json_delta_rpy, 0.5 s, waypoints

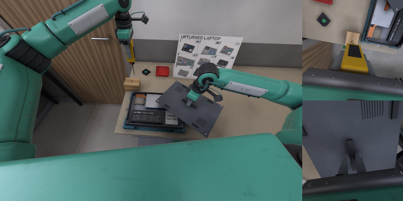R 418 -261 91, 1 2 -100, -69 73 1, 16. L 647 50 273, 0 -2 -100, -99 16 0, 42. Base. Camera 128 -9 573, 56 -6 -83, -10 -99 0

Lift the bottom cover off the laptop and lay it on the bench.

{"right": {"position": {"x": -15.5, "y": -180.7, "z": -13.4}, "rotation": {"roll": -0.1, "pitch": -0.1, "yaw": -33.4}, "grip": 0.00}, "left": {"position": {"x": -0.3, "y": -0.2, "z": 1.2}, "grip": 0.29}, "base": {"forward": 0.0, "left": -0.1, "turn_left": 0.0}}
